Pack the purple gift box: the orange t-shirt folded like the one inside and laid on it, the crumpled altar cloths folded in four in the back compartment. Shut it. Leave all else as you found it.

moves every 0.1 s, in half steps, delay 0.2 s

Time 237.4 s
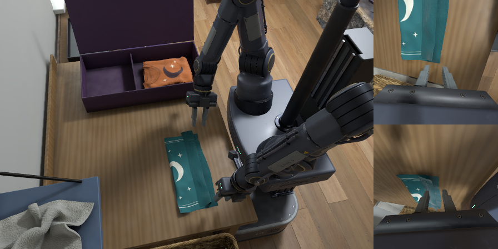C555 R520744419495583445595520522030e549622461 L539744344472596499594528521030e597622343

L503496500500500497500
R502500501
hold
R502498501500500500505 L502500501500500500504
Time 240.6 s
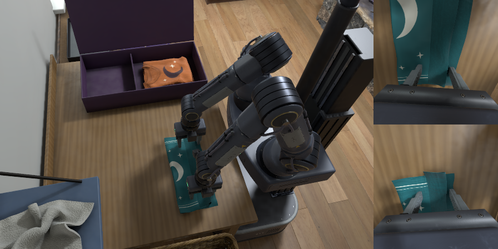C555 R511759405500600500598500522064e563642409 L523759353499600500597501523064e556629355

R502500501500500500504 L500500503500500500504
R499500502 L499496502
R497500500500500500508 L497496500500500500508
R497500500 L497498500
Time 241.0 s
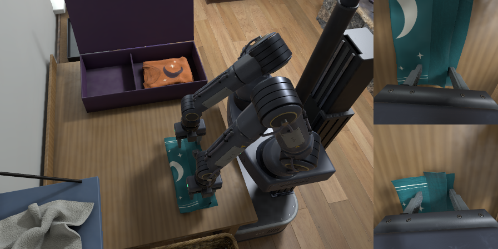C555 R511760405500600500598500522064e563642409 L523760353499600500597501523068e555629355

R497500500500500500507 L497500500500500500504
R496498502 L496500502
R494498501500500500505 L494500501500500500504
R496500499
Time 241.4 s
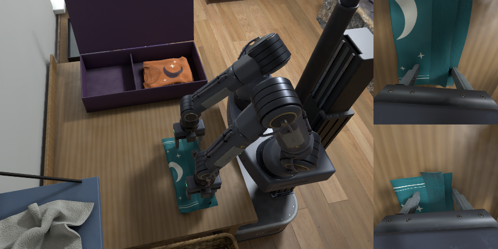C555 R510760405500600500598500522077e562642408 L522760352500600500597500523076e555630355

R497502500500500500504 L497500500499500502504
R497502500 L497500500
R496502502499500502505 L497502500500500500503
R494500501 L496502499
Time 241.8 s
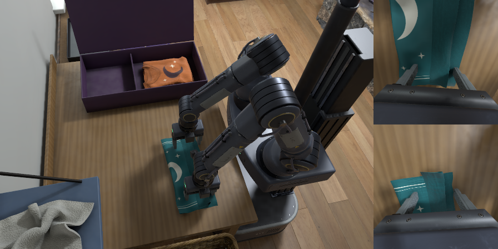C555 R509760404500600500598500522085e561643408 L521760352499600500597501523084e554630355

L494500501
hold
R502502501
hold
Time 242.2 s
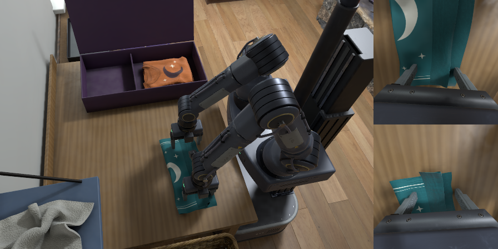C555 R508760404499600500598501522090e561643408 L520760352500600500597500523087e554630355

R502500501
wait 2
R499496502
R497494500501500498500
R494494501
R493494499
